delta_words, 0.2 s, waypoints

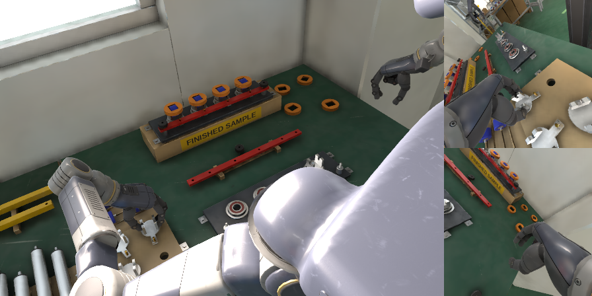R 418 608 832, 0 100 0, -70 0 71, 35, tips 15 22 124, 23 72 126, 6 72 125, -10 40 66, -22 39 59. L -245 721 523, 0 100 0, -92 0 -38, 32, tips 16 -25 124, 24 -71 125, 6 -71 125, -10 -40 64, -21 -39 58. Base. Camera 760, -6 68 73, 100 8 0

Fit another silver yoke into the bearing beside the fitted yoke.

R down 1 away 1 tipaway 0 open 1t500500500i500500500m500500500r500499500l500500500 L right 7 up 31 away 3 close 15t502471491i498517496m499516495r500500497l500499496 B500500500
